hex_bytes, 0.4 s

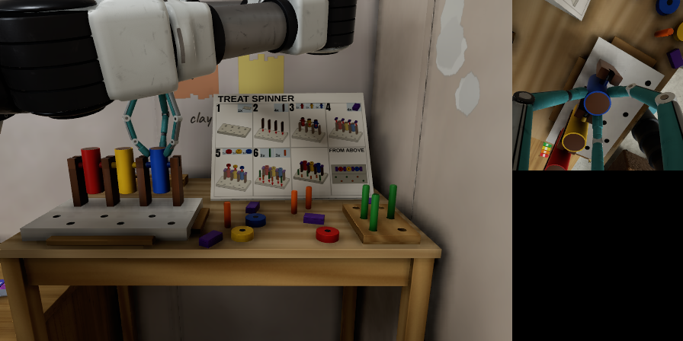R -216 138 739, -2 100 -1, -4 -1 -100, 32, tips 0 -23 198, 19 10 198, -20 11 199. Camera 287, 0 24 97, 100 1 0

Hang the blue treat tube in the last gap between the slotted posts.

8058027B9800800800C8A80077D81B89385782976785D829
